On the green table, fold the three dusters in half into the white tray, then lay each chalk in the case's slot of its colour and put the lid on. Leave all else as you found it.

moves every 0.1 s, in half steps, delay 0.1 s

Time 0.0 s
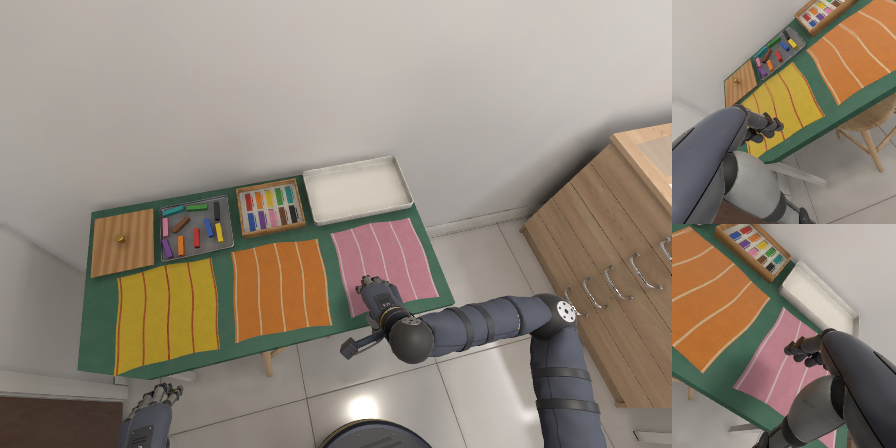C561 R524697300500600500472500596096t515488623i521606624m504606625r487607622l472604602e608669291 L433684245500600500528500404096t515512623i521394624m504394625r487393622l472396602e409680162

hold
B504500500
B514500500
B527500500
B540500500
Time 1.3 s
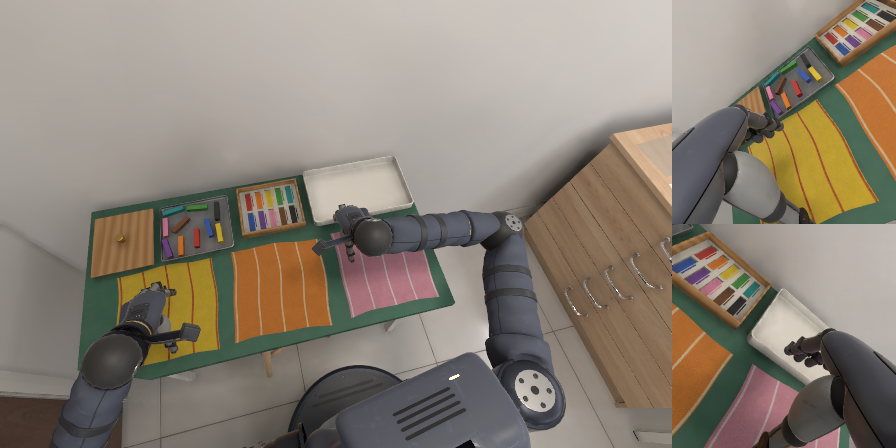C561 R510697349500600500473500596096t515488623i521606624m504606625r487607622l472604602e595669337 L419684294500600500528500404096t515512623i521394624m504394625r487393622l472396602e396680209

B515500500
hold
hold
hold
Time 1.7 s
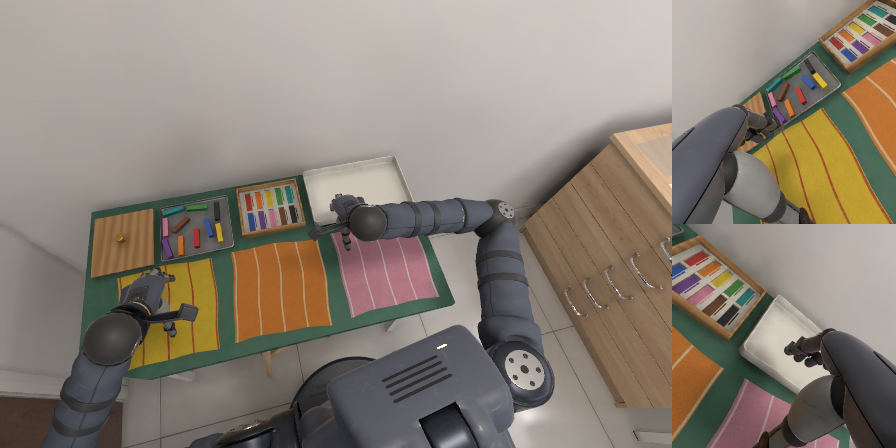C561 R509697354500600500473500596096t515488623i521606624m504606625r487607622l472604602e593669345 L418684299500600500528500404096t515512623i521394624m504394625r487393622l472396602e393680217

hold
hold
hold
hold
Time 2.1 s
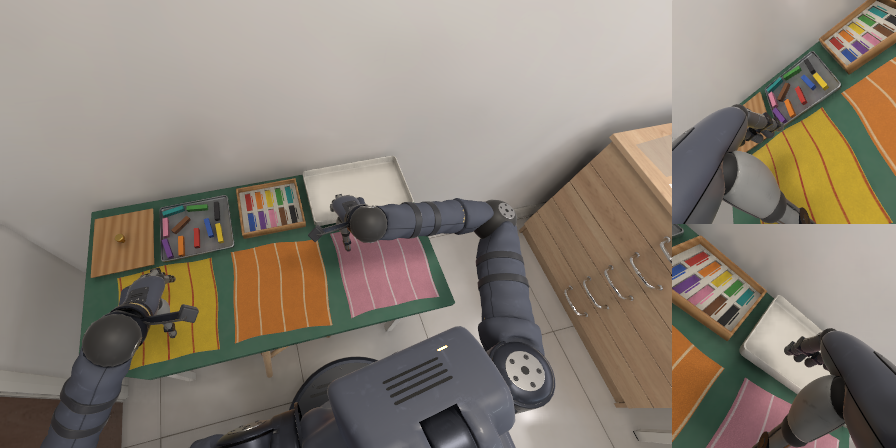C561 R509697354500600500473500596096t515488623i521606624m504606625r487607622l472604602e593669344 L418684299500600500528500404096t515512623i521394624m504394625r487393622l472396602e393680217

R498504494500498500500t500508501i500492501m500492500r500492500l500494503 L506506504500502500500t500492501i500508501m500508500r500509500l500506503
R492508490t500512501i500488501m500488500r500488500l500491505 L511514509500506500500t500489501i500512501m500512500r500512500l500509505
R488514483500496500500t500512501i500487501m500488500r500488500 L520522514500508500500t500488501i500513501m500512500r500512500
R486518477500494500500t500512500i500489500m500488500r500488500l501494503 L526528519500510500500t500488500i500511500m500512500r500512500l501506503
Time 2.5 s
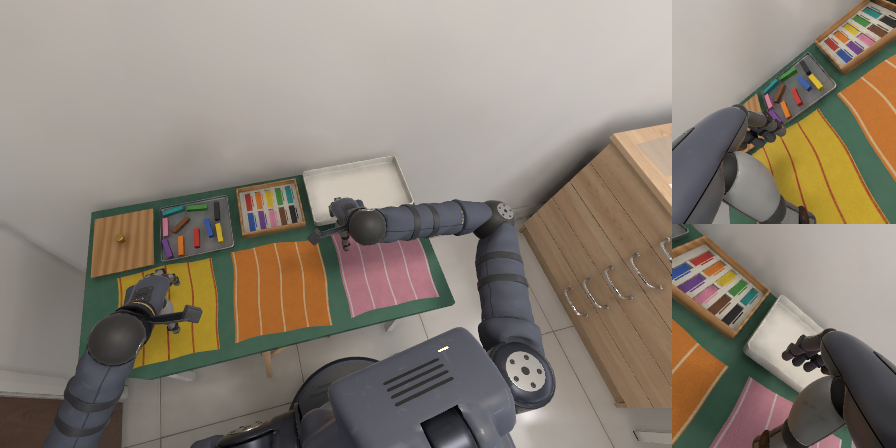C561 R508698353500600500471500596083t515498624i521595626m504597625r487597622l472598606e593669344 L420686300500600500525500403084t515503624i521405626m504403625r487403622l472402606e393680217

R484522472500492500500t500512500i500489500m500488500r500488500l501491503 L529534524500514500500t500488500i500511500m500512500r500512500l501509503
R481524471500492500500t500512500i500490500m500488500r500488500l501490502 L533536527502516499500t500488500i500510500m500512500r500512500l501510502
R481524471500492500500t500505500i500499500m500499500r500495500l500492501 L533538527502514499500t500495500i500501500m500501500r500505500l500508501e496480506
R481522469500492500500t501515499i500494500m500497500r500496500l499496499 L532538525500514500500t501485499i500506500m500503500r500504500l499504499e497508522
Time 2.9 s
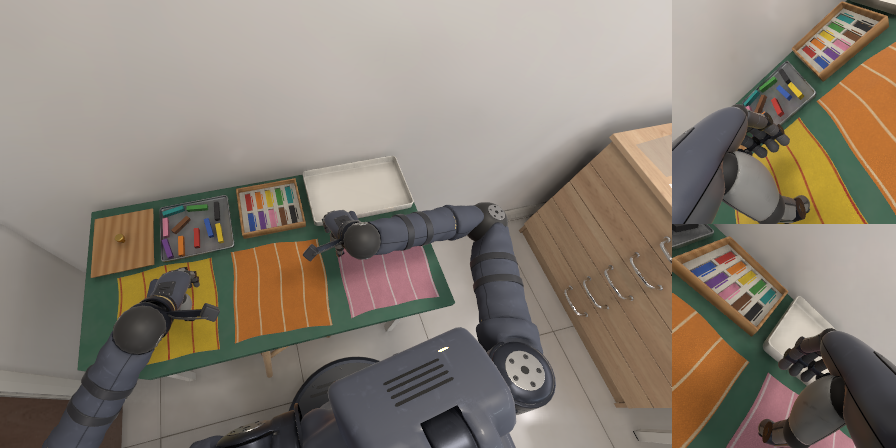C561 R504703347500600500466500594056t515512624i521582626m504582625r488582622l474584611e589672345 L426693306500600500514500401056t515489624i521418626m504418625r488418622l474416611e393676216

R481524469500492500500t500501500i500499500m500499500l499502498 L534536526500516500500t500501500i500500499m500501500l499498498e500538536
R481524471500492500500t501511498i500492499m500493499l499500498 L535538528502516499500t500490499i500508499m500506499l499500498
R481524471500492500500t499495500i500499500m500497500 L533538529502514499500t499504500i500501500m500503500
R481524471500492500500 L534538526500514500500
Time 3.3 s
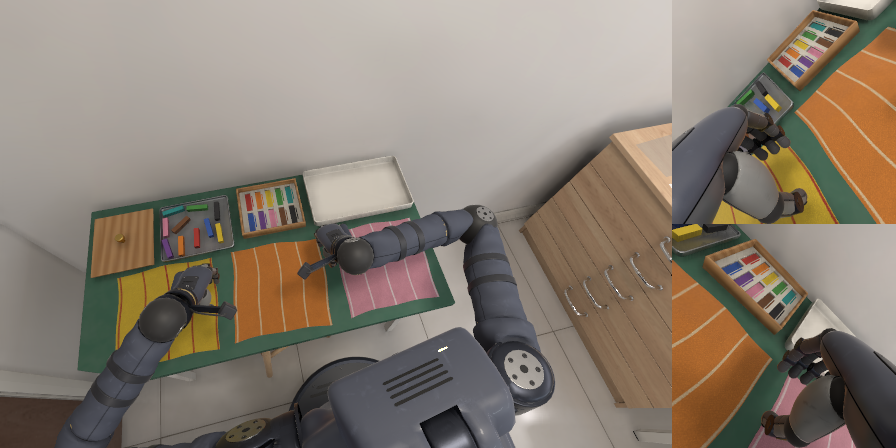C561 R499708340500600500460500592043t516520624i521577625m504579625r488580622l472582609e585674345 L434702311500600500503500400045t515481624i521422625m504420625r488420622l472418609e393681223

R481524471500492500500 L534538524500516500500
R484524472500492500500i500501500 L532540525502516499500i500499500
R484528472498494501500 L529542524502512499500
R485532476500496500500 L526544519500508500500
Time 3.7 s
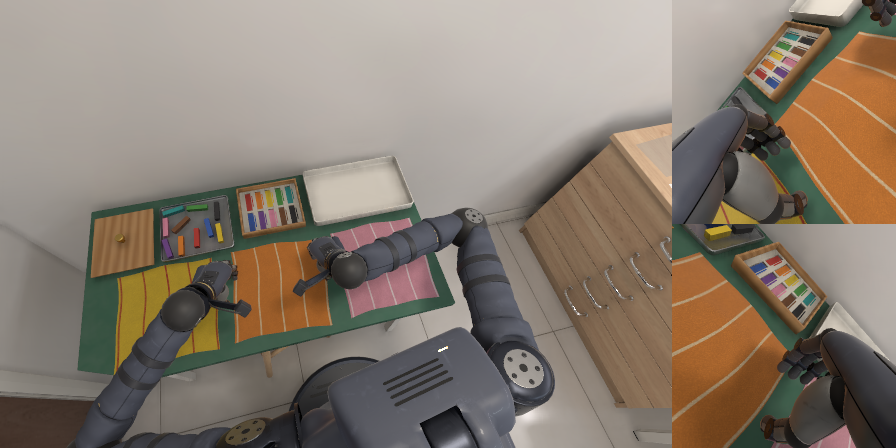C561 R495714333500600500455500589050t515514624i521579626m504579625r488580622l472582609e581677344 L441711317500600500491500400050t515486624i521421625m504421625r488420622l472418609e395691231

R487532481500498500500 L520544514
R491530486 L517542511
R495522491 L511532507
R496514495 L508520504
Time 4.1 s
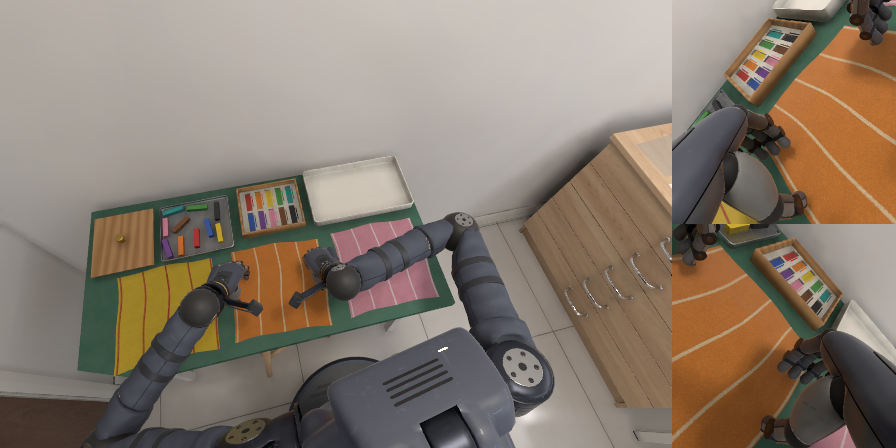C561 R493721330500600500454500589050t515514624i521579626m504579625r488580622l472582609e577681343 L445720320500600500489500401050t515486624i521421625m504421625r488420622l472418609e398698234

R499508496
hold
R500500500 L500500500
hold
hold
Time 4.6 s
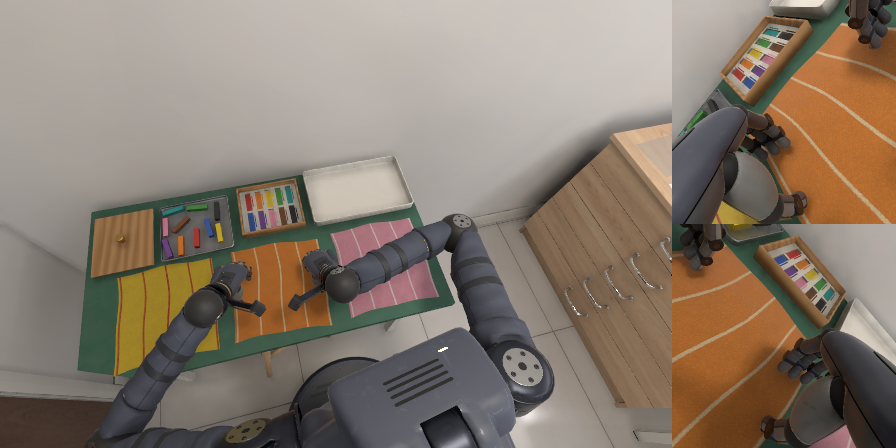C561 R492722329500600500454500589050t515514624i521579626m504579625r488580622l472582609e577682343 L446722321500600500489500401050t515486624i521421625m504421625r488420622l472418609e399700234

R500506500 L500506500
R500512500 L500512500
R500514500 L500514500
R500514500 L500514500
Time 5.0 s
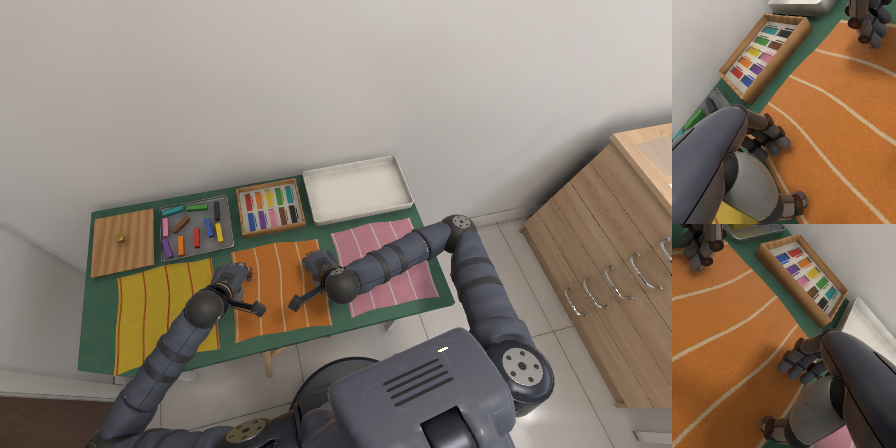C561 R492724329500600500454500589050t515514624i521579626m504579625r488580622l472582609e577683343 L446724321500600500489500401050t515486624i521421625m504421625r488420622l472418609e399700233

R500512500 L500512500
R500510500 L500510500
R502506499 L500506500
R502504499e503510497 L502504499
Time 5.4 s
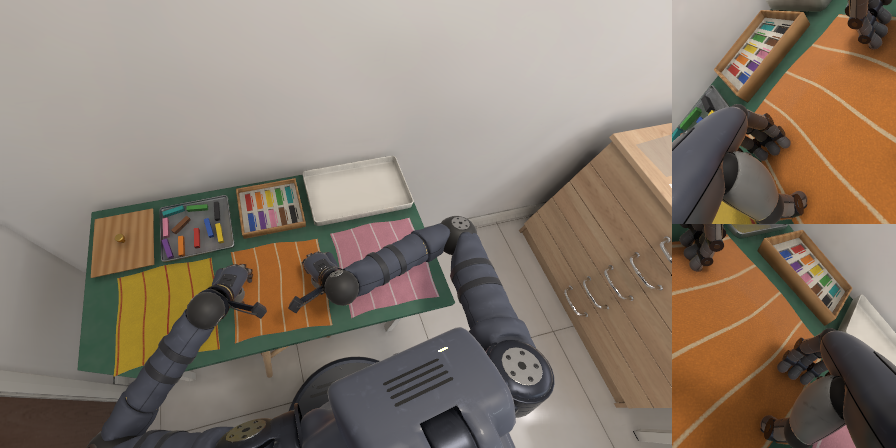C561 R492727329500600500454500589050t515514624i521579626m504579625r488580622l472582609e577684343 L445727321500600500489500401050t515486624i521421625m504421625r488420622l472418609e399701232

R500504500
hold
L500502500
hold
Rt501501500r500497500l500497500 Lt500499500r500503500l500503500
Rt501510499i500495499m500497499r500494500l500494500 Lt501490499i500505499m500503499r500506500l500506500
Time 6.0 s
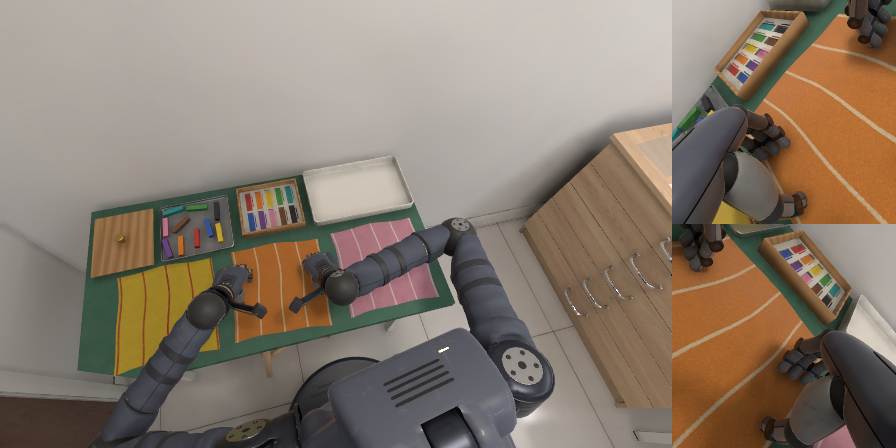C561 R492727329500600500454500589050t515514624i521579626m504579625r488580622l472582609e577685342 L446727321500600500489500401050t515486624i521421625m504421625r488420622l472418609e400701232

Rt502520497i500490499m500495499 Lt502481497i500510499m500505499
Rt502527495i500486498m500492499r500496500l500496500 Lt502475495i500513498m500508499r500504500l500504500
Rt502525494i499485498m500492499r500496500l500496500 L500502500t502479495i500512498m500508499r500504500l500504500
Rt501512497m500493499r500494500l500494500 Lt499512503i500496501m500500501r500499500l500499500
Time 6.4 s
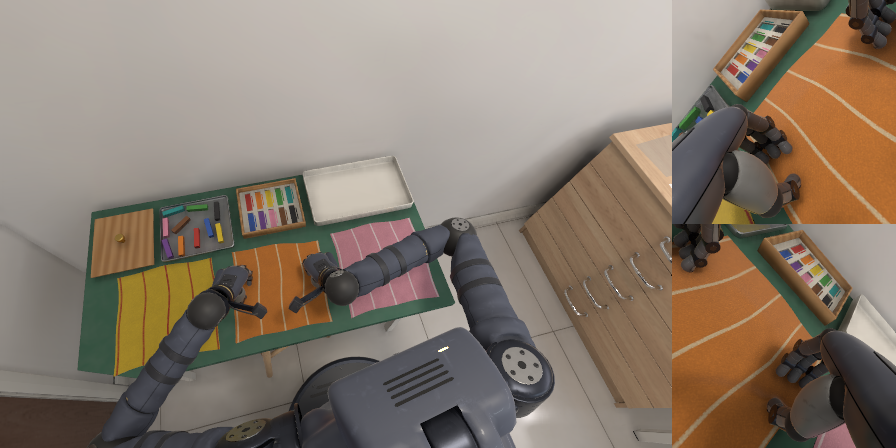C561 R492727329500600500454500589021t516536621i521570625m504573624r488574622l472575609e577685342 L446727321500600500489500401020t516464621i521432624m504427624r488426622l472425609e400701232

R502502499t499499501i500494499m500495500r500492500l500492500
Rt499493503i500499500r500493500l500493500
Rt499491503i500500501m500498501r500494500l501495500 Lt499509501i500495501m500498501
Rt499493503i500501501l501497500 Lt499508501m500498501
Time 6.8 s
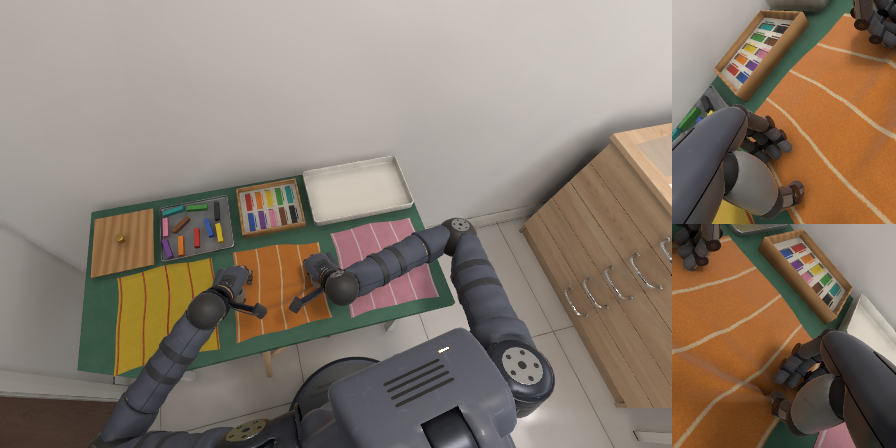C561 R492727329500600500454500589012t516538621i521563624m504567624r488565622l472567609e577685342 L446727321500600500489500401034t516476624i521427625m504427625r488425622l472423609e400701232

R500500500t499494502i500502501l500498500 L500500500
Rt500497501i500501500r500498500l500498500 Lt499507500i500497500m500498501
Rt500499500m500498500l500498500 Li500498500
Li500499500
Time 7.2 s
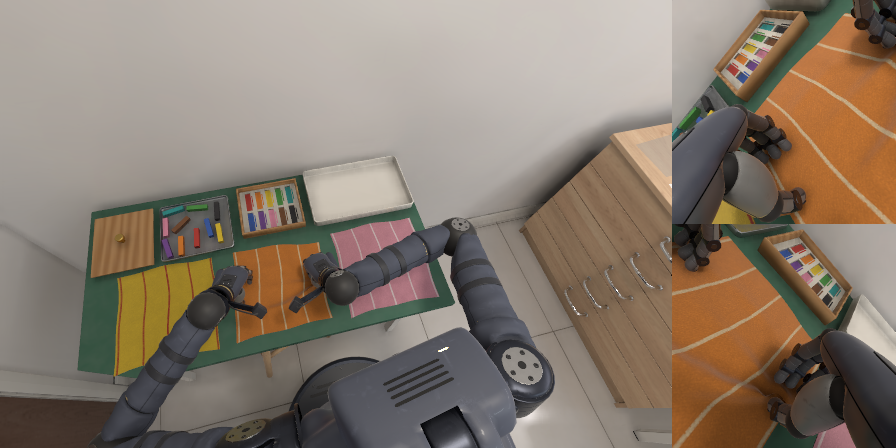C561 R492727329500600500454500589017t516533623i521564624m504567625r488562622l472564609e577685342 L446727321500600500489500401042t514483625i521425625m504426626r488425622l472423609e400701232

Lt501499500i500501500m500497500
Lm500496500r500499500l500499500
Ri500500501l500501500 Lt501498500
R500504500t500497501i500501501m500499500r500503500l500503500 L501504502m500499500r500501500l500501500
Rt500495502i500502501m500500501r500506500l500506500 Lt500493500i500503500m500502500r500506500l501505500
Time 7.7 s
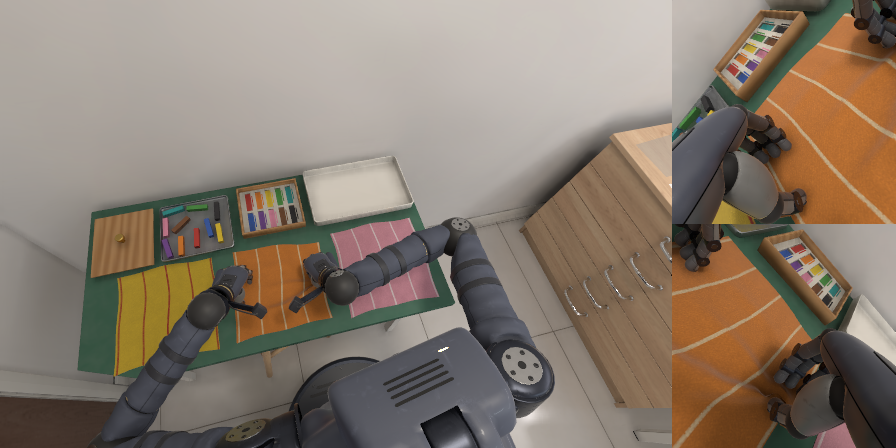C561 R492727329500600500454500589018t516533623i521564624m504567625r488561622l473563609e577685342 L446727321500600500489500401044t515483624i521425625m504424625r488424622l472423609e399701232

Rt500495501i501503500 Lt501480496i500509498m500505499
Rt499494501i501504500 Lt503469492i500516497m500509498l500504500
Rt499493501i501503501m500501500 Lt503473492i500516497m500509498r500503500l500504500
Ri500503501l500501500 Lm500509499r500505500l500505500
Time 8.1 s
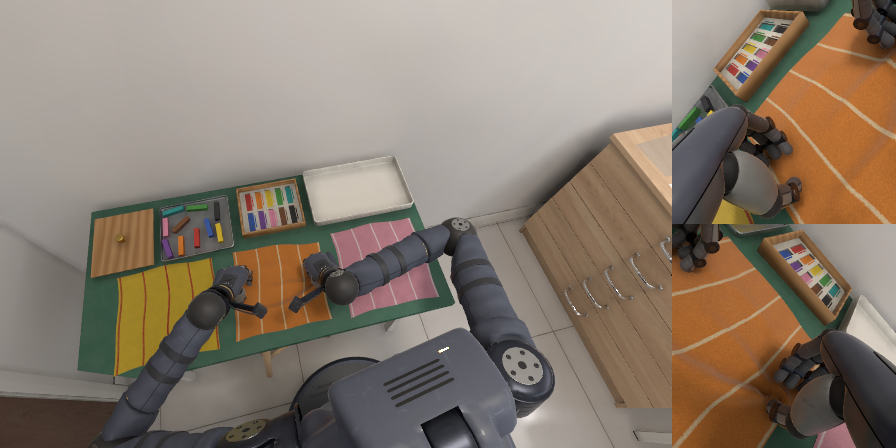C561 R492727329500600500454500589020t515531624i521566625m504566625r488567622l472568609e577685342 L446727321500600500489500401019t516465621i521434624m504428624r488430622l473428609e400701232

Rt499493501i500502501 Lt498519506i500493503m500498502r500501500l500501500
Lm500498502
Ri500501500m500499500r500499500l500499500 Lt498516506i500494502m500497502r500501500l500501500
Rt500503500i500498500r500495500l500494500 Lm500501501
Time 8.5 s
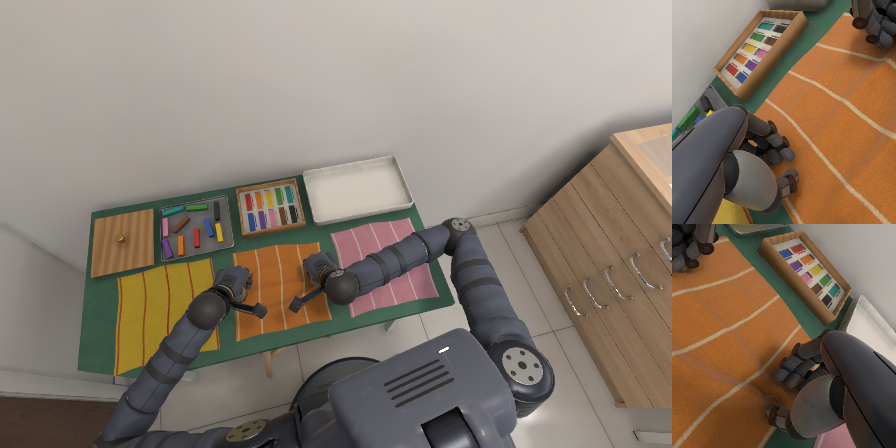C561 R492727329500600500454500589025t515527624i521567625m504567625r488567622l472569609e577685342 L446727321500600500489500401017t516468623i521438624m504433624r488432622l472430609e400701232

Rt501512497i500494498m500497499 Lt500497500i500500501m500500501r500506500l500506500
Rt502521494i499489497m500495498 L498504501t500492498i500504499m500502499r500506500l500506500
Rt502520494i499489497m500495498r500498500 Ll500505500
Rt502519492i499488496m500494498l500499500 Lt501489497i500507498m500503499r500503500
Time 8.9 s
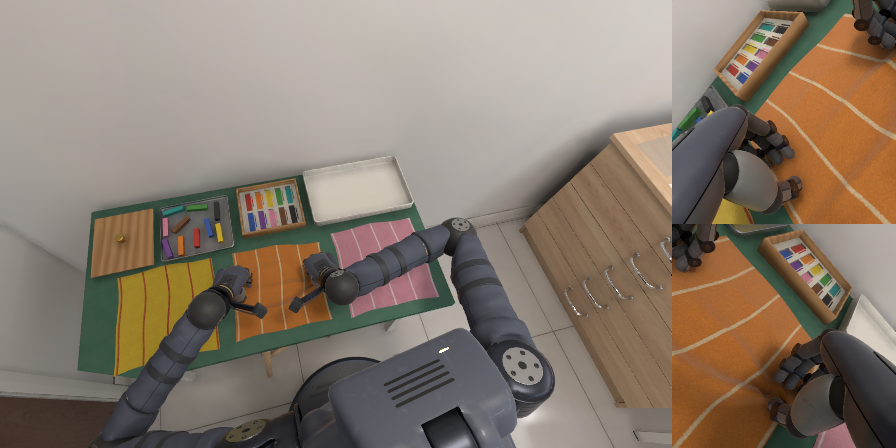C561 R492727329500600500454500589011t516537622i521562624m504565624r488562622l472564609e577685342 L446727321500600500489500401018t515468624i521436625m504434625r488438622l472436609e400701232

Rt501513494i500490497m500494499r500498500l500498500 Lt501486495i499510497m500504499
Rt501507498i500492498r500497500l500497500 Lt502485494i499511497m500504499
Rt500501501i500494499r500497500l500497500 Lt499508503i500497501m500499501l500501500
Ri500493498r500496500l500497500 Lt499513505i501496502m500502501r500499500l500499500
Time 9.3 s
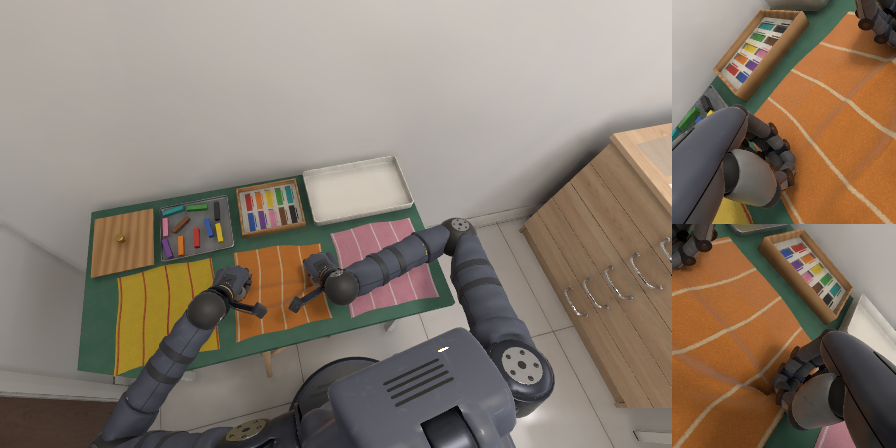C561 R492727329500600500454500589000t517550617i521557623m504559623r488560622l472561609e577685342 L446727321500600500489500401000t516454619i520444623m504438624r488440622l472438609e400701232

Rt500501500i500494498m500498500l500497500 Lt499509503m500499501r500501500l500502500
Rt500498501i500495499m500499501r500497500 Lt501494498i500503500m500501500r500502500
Rt500495502i500497499m500500501 Lt500500501i500498500m500499500
Rt500493503i500498500m500501501l500499500 Lt500495499i500501500m500501500l500501500
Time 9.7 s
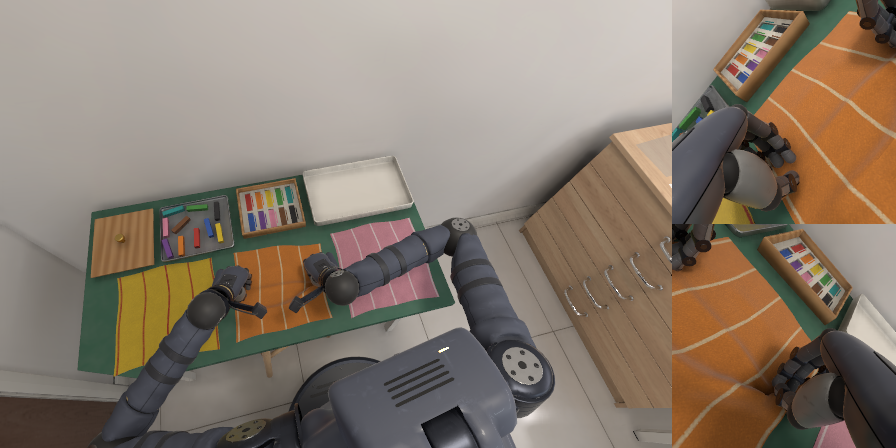C561 R492727329500600500454500589000t516548619i521557624m504557623r488556622l472558609e577685342 L446727321500600500489500401008t516463623i521442624m504438624r488441622l472439609e400701232

Rt500493503i500499500m500502501 Lt500492498i500504499m500503500r500501500l500501500
Rt500497502m500501501r500499500 Lt499503501i500500501m500502501r500499500l500499500
Rt501506499i500495499m500498500l500499500 Li500500501m500503501r500499500
Rt501512496i499493498m500497499 Lt500497499i500502499m500502499r500502500l500502500
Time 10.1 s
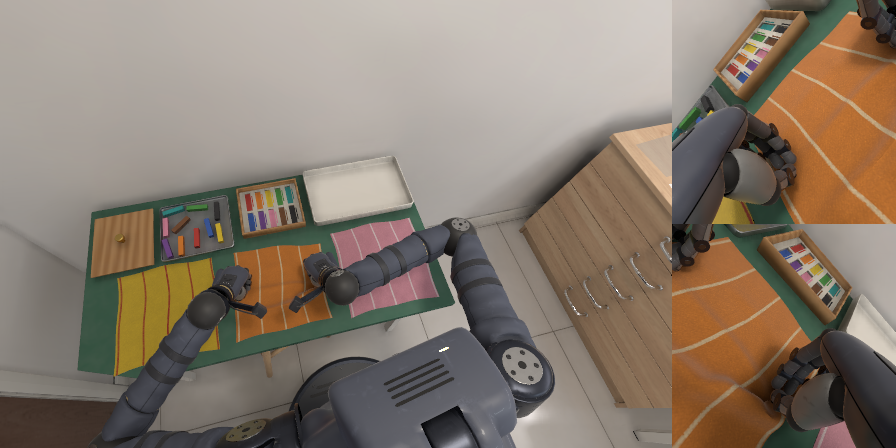C561 R492727329500600500454500589001t516541622i521556624m504558624r488555622l472557609e577685342 L446727321500600500489500401001t516457622i521443624m504439625r488442622l472440609e400701232

Rt501509496m500497499r500499500l501498500 Lt502483493i499508497m500505498r500503500
Rt501510496i499491497m500497499r500498500 Lt500499501i500503501m500505500r500505500l501505500
Rt503518490i499486494m500495498 Li500500502m500503501r500506500l501505500
Rt503519490i500485494m500495498l500499500 Lt500504503i500502501m500503501r500506500l500505500
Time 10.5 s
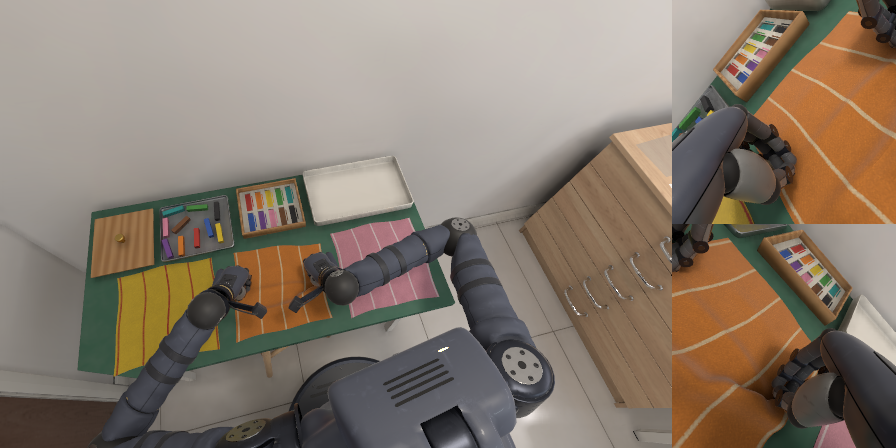C561 R492727329500600500454500589000t515547621i520556625m504554623r488553622l473555609e577685342 L446727321500600500489500401000t515455622i521445625m504443624r488445622l472443609e400701232

Rt503519490i500484493 Lt500498501i500505500m500504500r500506500l500505500
Rr500499500l500499500 Lt500496500i500505499m500505500l500505500
Rt500493505i499497501m500499503r500495500l500495500 Lt500495500i500506499m500505500
Rm500499502 Lt500495499m500505500
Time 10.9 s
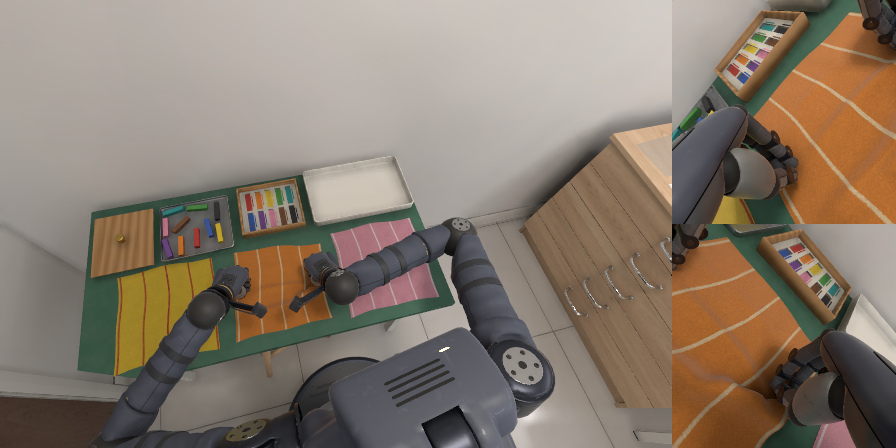C561 R493727330500600500454500589000t515550620i522555625m504553623r488552622l473554609e577685342 L446727321500600501489500401000t515458625i521448626m504447625r487452622l472449609e400701232

Rt500496503i499496500m500497501l500496500 Li500502500m500505500
Rt500502501i500493499m500495500 Lt502487495i499508497m500504498
Rt500504500m500495500 Lt504474489i498516494m501507496
Rm500498500 Lt505466483i498520491m501509494
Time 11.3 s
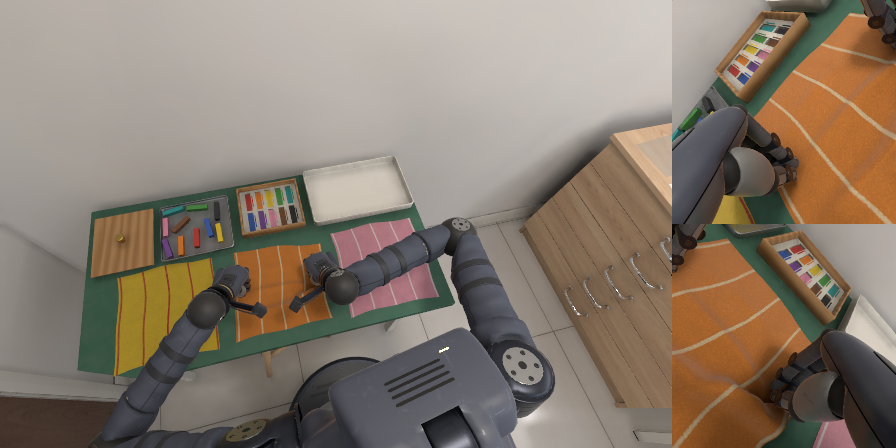C561 R492726330500600500454499589000t515543625i521554626m504550626r488547622l472549609e577685342 L446726321500600501489501401000t514457625i521449626m504450626r487453622l472451609e400701232

Rt502515494i499490496m501496497
Rt503527488i497482493m501491496
Rt504534483i497479490m501489495
hold
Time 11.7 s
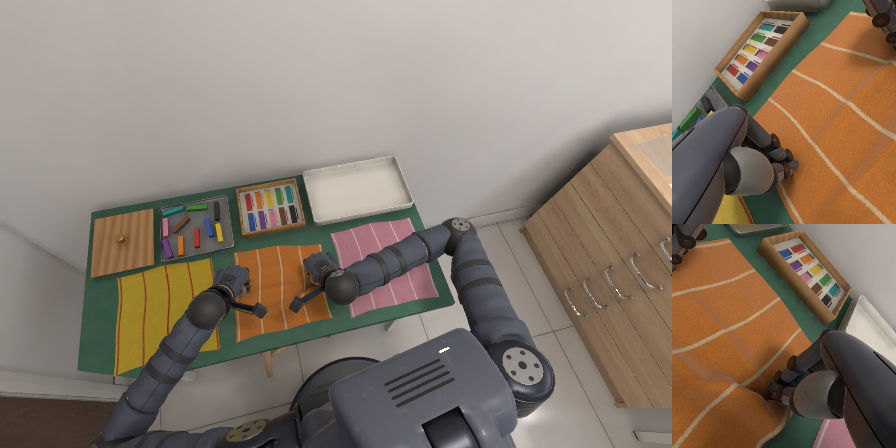C561 R492727330500600500454500589000t515547624i524550626m504548625r488547622l472549609e577685342 L446727321500600501489500401000t512453624i521450625m503449625r487453622l472451609e400701232

Ri494484492
Ri496481491
Rt503527485
hold
R498500501500500500500 L498500501500500500500
hold
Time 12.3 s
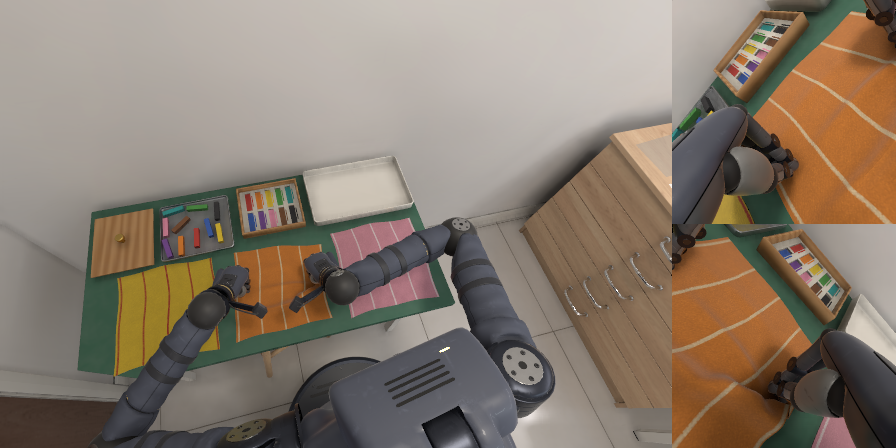C561 R493727329500600500454500589000t516551623i523550626m507547625r488547622l472549609e577685342 L446727321500600500489500401000t512453624i521450625m503449625r487453622l472451609e400701232

hold
hold
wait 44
R500496500t503525487i496482491m498491495 L500496500t506473487i499517493m502509496
R500490500i496482492 L500492500t506474487
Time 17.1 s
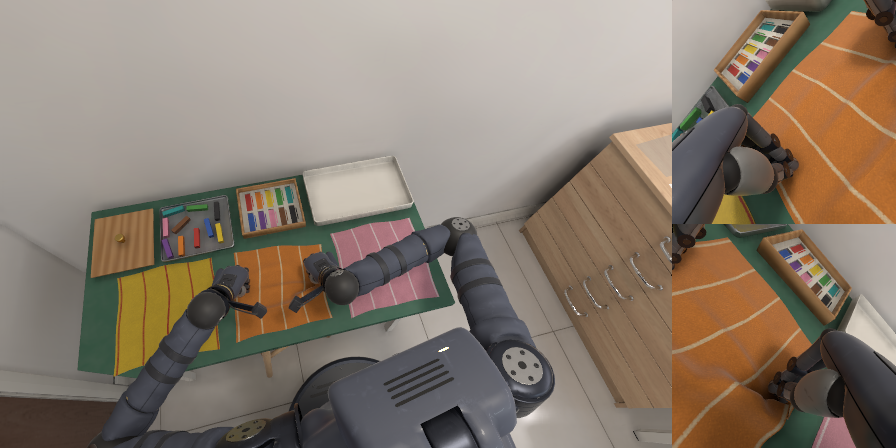C561 R492727330500600500454500589000t516551623i523550626m507547625r488547622l472549609e577685342 L445727321500600500489500401000t512453624i521450625m503449625r487453622l472451609e400701232

R500486500t503527486i496481491 L500486500t507471485i499518492m501510495
R500486500i495482492 L502484499
R500484500t502517491i496487494m499495496r500503500l500503500 L500484500t506479490i500510496m500507496r500497500l500497500
R500484500t501504498i497493497m498499499 L500484500t504494497i500503499m501502498r500495500l499495500
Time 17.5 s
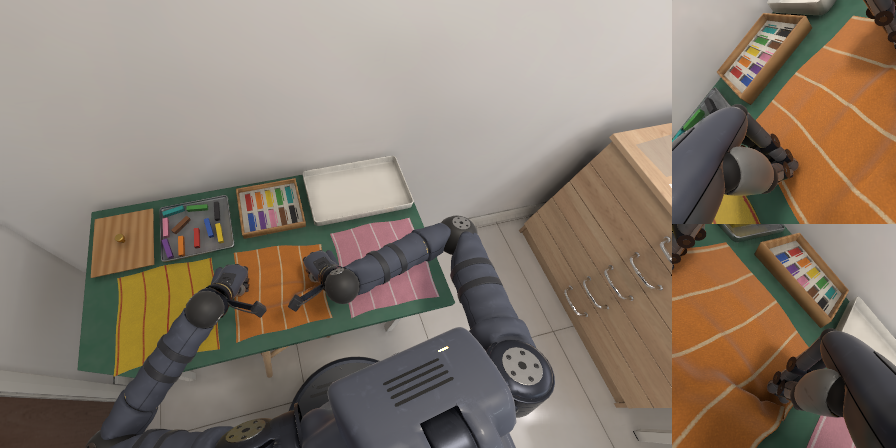C561 R492724330500600500454500589000t516552623i523550626m506547625r488547622l472549609e577684343 L446724321500600500489500401000t512453624i520451625m503448626r487453622l472451609e399700233

R500486500t500488501i498508500m499509501r500512500l500512500 L500486500t503514500i501487501m500492499r500489500l500487500
R500488500t499489501i499503501m499504501r500503500l500504500 L500488500t502508500i501494501m500497500r500495500l500495500
R500492500t500484501i501509501m499510501r500507500l499508500 L500490500t501514501i501490500m500492501r500490500l501492500
R502494499t499485502i501504501m499508502r500501500l500501500e499486503 L502494499t500506500i500497499m500496500r500496500l501497500
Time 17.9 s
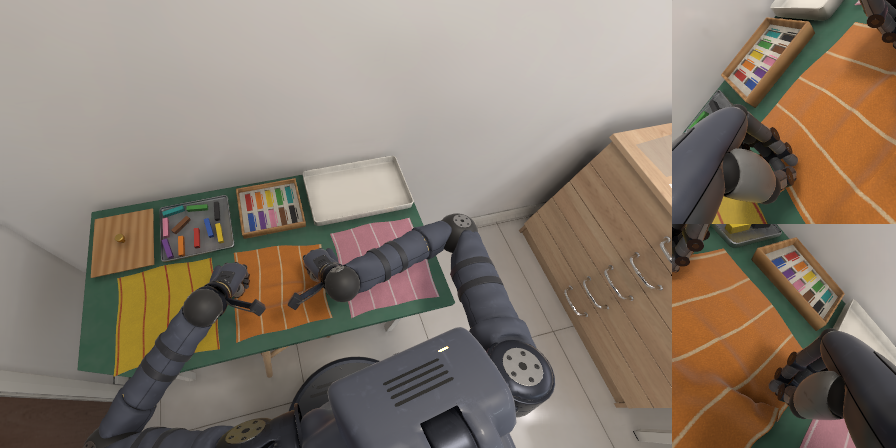C561 R492721330500600500454500589000t514551621i522553626m504549624r488556622l472557609e576682343 L445721321500600500489500401003t514461623i521442626m503444625r487444622l472441609e399699234

Rt499478503i501512501m498517503r500510500l500507500e501484504 Lt500512500i500490499m500489500r500489500l499489500
R500500500t499481501i500513500m500515501r500509499l500511500 Lt500511500i500490500m500489500r500491500l500489500
Rt500487500i499512499m500512500r500508499l500509500 L500500500t501509501i499492500r500491500
Rt501493500r500508500l501508500 Ll501495500
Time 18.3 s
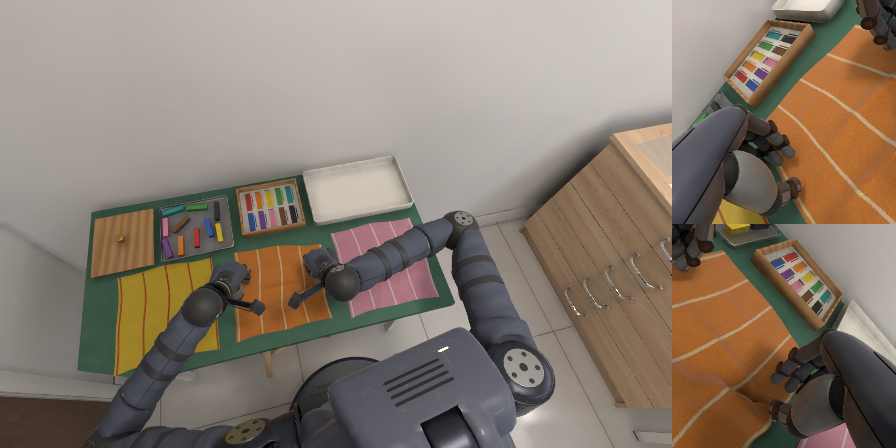C561 R493720330500600500454500589020t513529624i523564627m502565626r488563622l472564609e576680344 L446720321500600501489500401025t514473624i522433626m503433626r487434622l472432609e399699235

Rm501502499 Ll500498500
Rt501500501i499501500
Ri499500500
Rt501496501i499504500m500504500r500505500l500505500 Lt500503500i500497500m500497500r500497500l500497500
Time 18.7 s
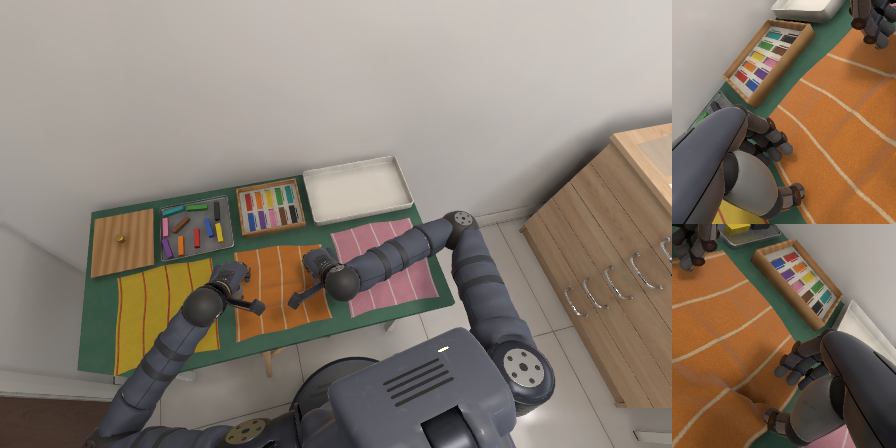C561 R492720330500600500454500589033t514522624i522571626m504571625r488571621l473572609e576680344 L446720321500600500489500401033t515477625i521430626m504430626r487429622l472427609e399699235

Rt501494500i499506499m500506500r500507500l500507500 Lt500506500i500493500m500494500r500493500l500494500
Ll500494500
hold
Ri500501500
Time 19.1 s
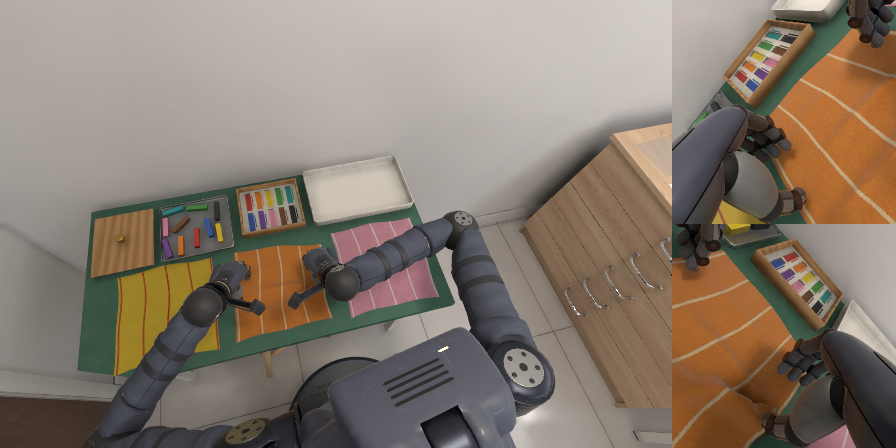C561 R492720330500600500454500589044t515517624i521577625m504576625r487577622l473579610e576680344 L446720321500600500489500401044t515483625i521423626m503424626r487423622l472421609e399699235

hold
Rt500496500i500504500m500504500r500504500l500504500 Lt500503500i500498500m501497500r500498500l500498500
Rt500492500i500507500m500508500r500507500l500508500 Lt500508500i500493500m501492500r500493500l500493500
hold
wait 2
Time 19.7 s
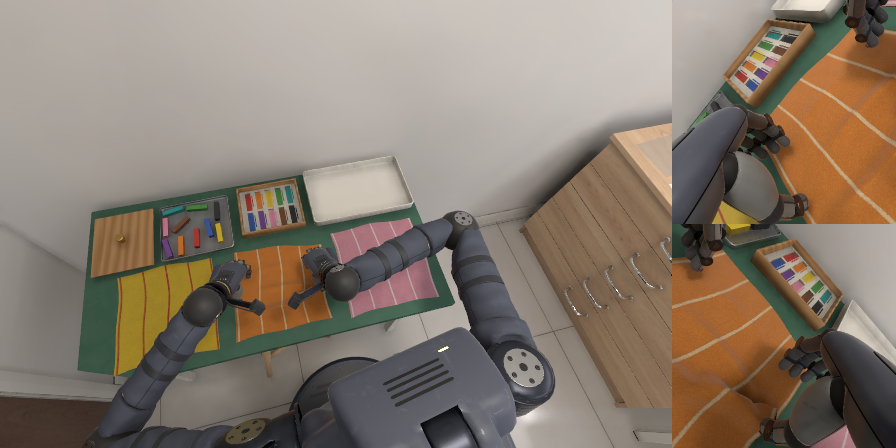C561 R492720330500600500454500589057t515511624i521583625m504583625r487584622l472586610e576680344 L446720321500600500489500401057t515489625i521417626m504417626r487417622l472414610e399699235

hold
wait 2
R501504497t500507500i500495500m500495500r500495500l500496500 L504506499502500499500t500501500i500499500m500499500r500499500l500499500
R502510495503500501500 L508514497
R502512495503500503500i500495500m500495500r500495500l500497500 L507518495502500499500
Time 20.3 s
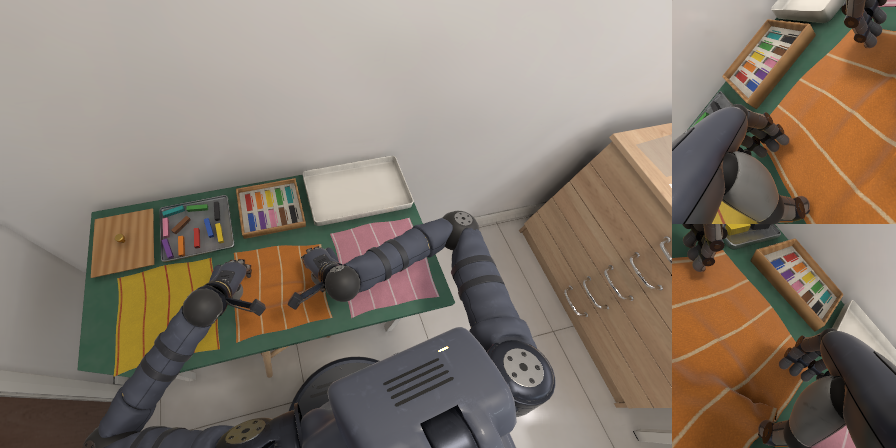C561 R492721329500600500454500589058t515510624i521583625m504583625r487583622l473586610e576680344 L446721321500600501489501401060t515491625i521416626m504416626r487415622l472413609e399699234

R501512497t500503500i500498500m500499500r500497500l500496500 L505516496504500499500
R499514498t501512499i500494500m500497500 L504514499
R500516500t500503500i500498500m500498500r500495500l500495500 L502512499
R502516499t500511498i500493499m500495499r500494500l500494500 L500512500
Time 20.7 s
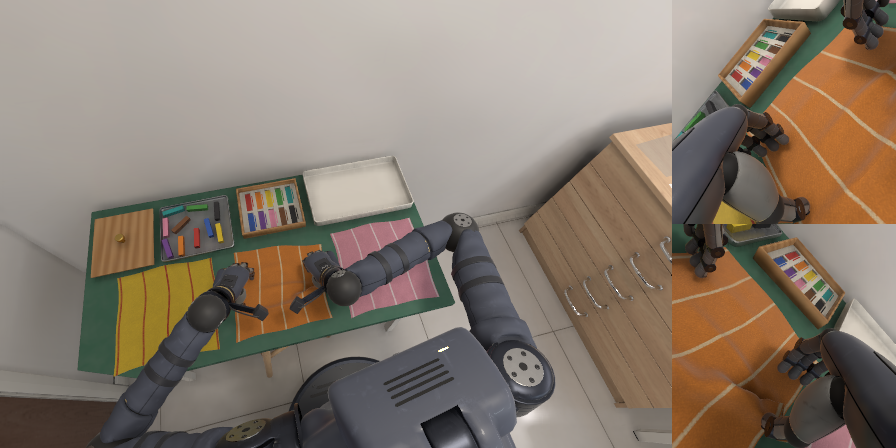C561 R493723329499600502454498589044t515519624i521577625m504579625r487578622l473580610e577682343 L447724320500600503489503401061t515492625i521415626m504415626r487415622l472413609e399700232

R502514499t499494500i500502500m501500500r500501500l500501500 L500512500
R500514500m500501500 L500512500
R500514500t500492501 L500510500
hold
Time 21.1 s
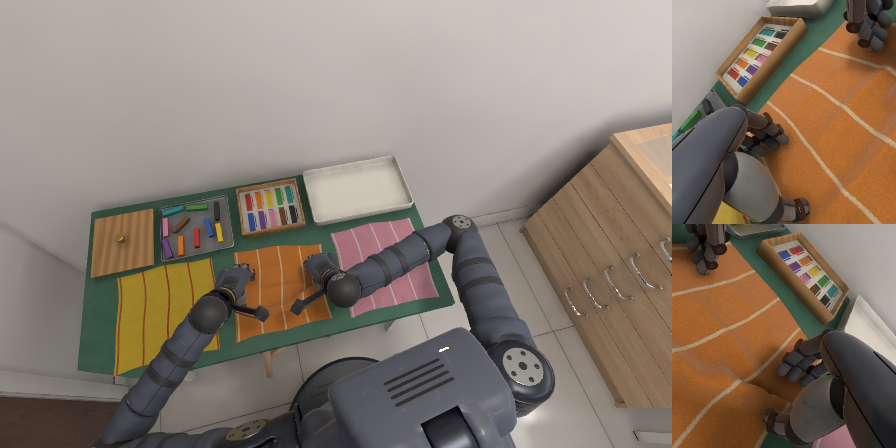C561 R493727329499600502454498589041t515521623i521576625m504577625r487577622l472579610e577683343 L447726320500600503489503401062t514492624i521415626m504415626r487415622l472413609e400701231

Rt500495501 Lt501500500
Rt500494501
R500510500502500499500t500493501 L500510500
Rt501492501
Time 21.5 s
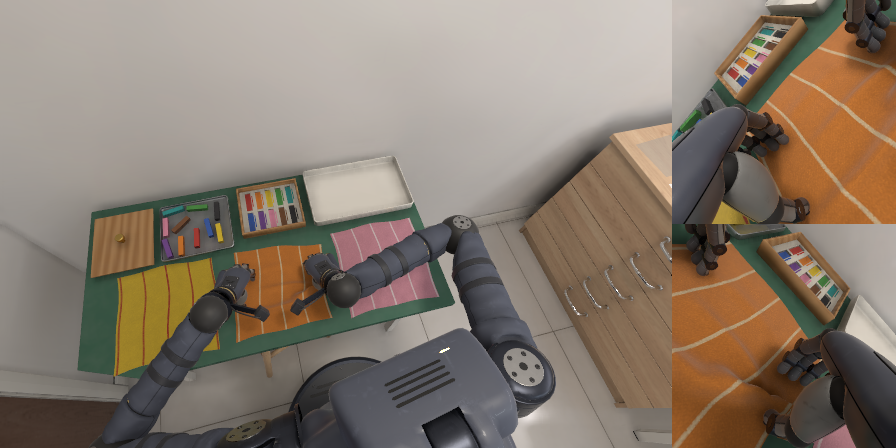C561 R493727329499600502454498589042t515520623i521577625m504577625r487578622l472580610e577683343 L447727320500600503489503401062t515492624i521415626m504415626r487415622l472413609e400701231

hold
Rt501491501 Lt501499500i500499500r500502500l501502500
Rt501491502 Lt501494500i500502500m500502500r500505500l501506500
Rt501490502 Lt501496501m500504500r500503500l500502500
Lt501492500m500502500r500503500l500503500
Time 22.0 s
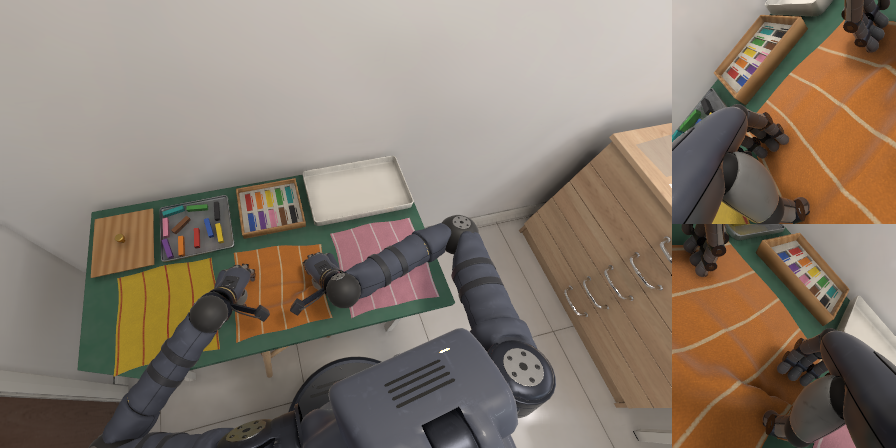C561 R492726329499600502454497589043t515519624i521577625m504577625r487578622l472580610e577683343 L447727320500600502489502401060t514491624i521416626m504416626r487418622l473417610e400701231

Rt501489501 Lt502478498i500509499m500505499r500503500
Lt503467494i500515498m500508498l500503500
Rt502488500 Lt501500500i500501500m500502500r500501500l500500499
Rt502487500 L499510504t500503501
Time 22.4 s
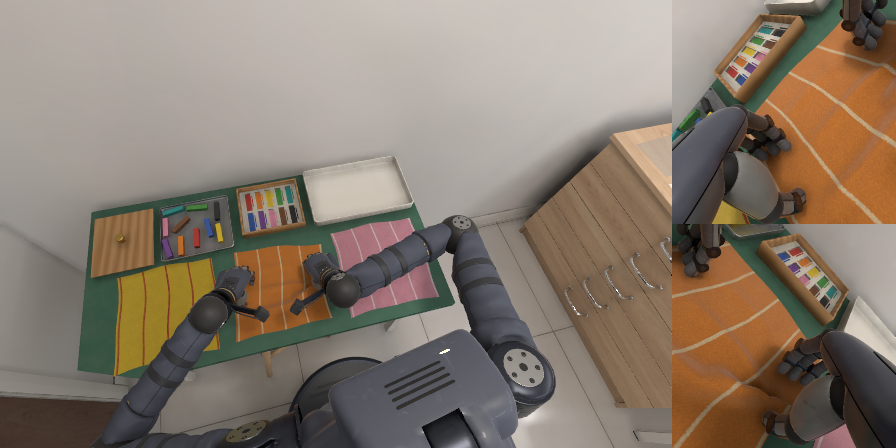C561 R492726329499600502454497589043t514519625i521577625m504577625r487578622l472580610e577683343 L447727320500600502489502401034t515474623i521428624m504423624r487421622l473419610e400701231

Lt499513502l500499500
Lt499513501i500498500
Rt501487501 Lt500514501
Lt500515501
Lt499514501i500502500m500502500r500501500l500502500
Rt501487500 Lt499514501
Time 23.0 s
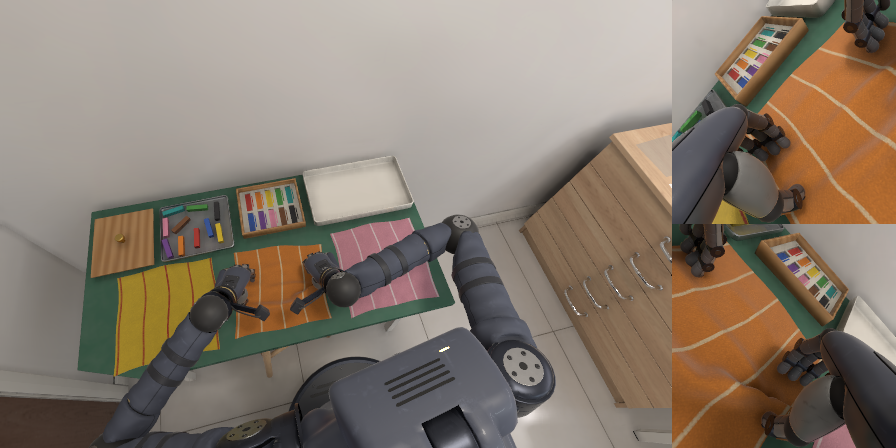C561 R492726329499600502454497589044t515518625i521577625m504577625r487578622l472580610e577683343 L447727321500600503489503401043t515479624i521421625m504421625r487421622l473419609e400701231

Rt500493500r500497500l500498500 Lt499508501i500504500m500504500r500503500l500503500
Rt500503500i500497500m500499500r500494500l500494500 Lt500499501i500502500m500501500r500506500l500505500
Rt500500501i500498500m500498500r500499500l500499500 Lt500491499i500505499m500502499l500505500
Rt501507500i500496500m500497500r500497500l500496500 Lt500504501i500501500m500501500r500500499l500500499
Rt501500500i500498500r500499500l500500499 Lt500504501i500502500m500503500r500500499l500500499
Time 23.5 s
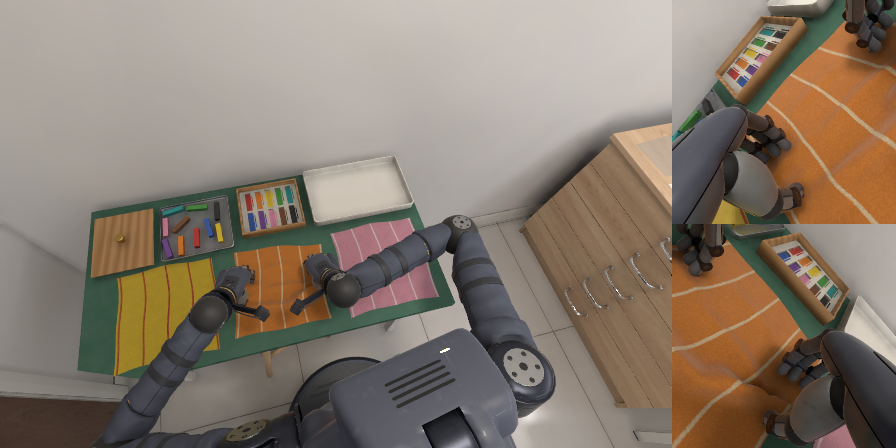C561 R493727329499600502454498589040t515521624i521575625m504576625r487574622l472576610e577683343 L447727320500600503489503401036t515476624i521425625m504424625r487426622l472424609e400701231

Rt501504500i500498500r500496500l500496500 Lt500500501m500501500r500504500l500504500
Rt501510498i500495499m500497499r500496500l500497500 Lt500493499i500505500m500502500
Rt501501500i500499500m500499500 Lt501484496i500509498m500504499r500504500l500504501
Rt501511498i500495499m500497499r500497500l500497500 Lt502482495i500510498m500505499r500503500l500503500
